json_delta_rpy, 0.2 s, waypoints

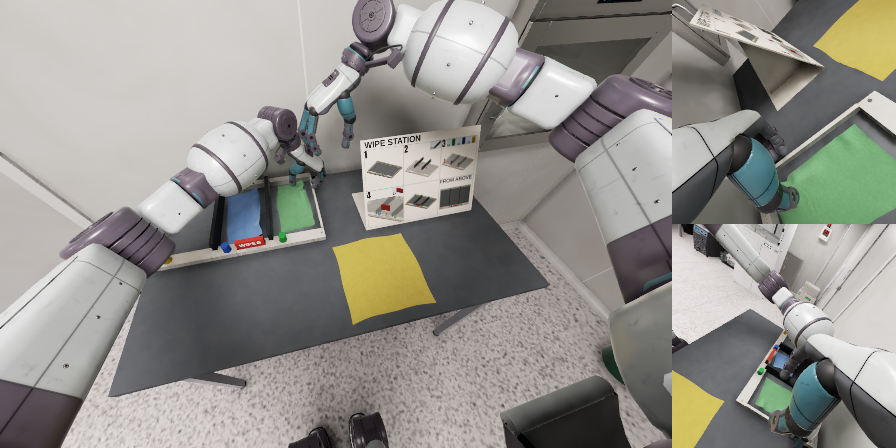R 693 -141 318, -7 -4 -100, -2 100 -4, 56, tips 21 20 153, 30 96 155, 6 97 154. L 830 -70 88, 20 27 -94, 0 96 27, 57, tips 21 -19 153, 30 -96 155, 6 -97 155. Base. Head -15 52. Camera 186 -20 643, 60 -16 -78, -26 -97 0

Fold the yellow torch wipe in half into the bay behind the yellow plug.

{"right": {"position": {"x": -24.7, "y": -28.8, "z": 35.0}, "rotation": {"roll": -0.1, "pitch": 1.6, "yaw": 0.5}, "grip": 0.48, "thumb": {"thumb_x": 0.1, "thumb_y": -0.7, "thumb_z": -0.1}, "index": {"index_x": 0.0, "index_y": 0.1, "index_z": 0.0}, "middle": {"middle_x": 0.0, "middle_y": 0.1, "middle_z": 0.0}}, "left": {"position": {"x": -46.8, "y": -20.6, "z": -11.3}, "rotation": {"roll": -2.9, "pitch": 0.8, "yaw": -0.5}, "thumb": {"thumb_x": -0.2, "thumb_y": 0.1, "thumb_z": 0.1}, "index": {"index_x": 0.0, "index_y": -0.1, "index_z": 0.0}, "middle": {"middle_x": 0.0, "middle_y": 0.2, "middle_z": 0.0}}, "base": {"forward": -0.1, "left": 0.1, "turn_left": 0.0}}
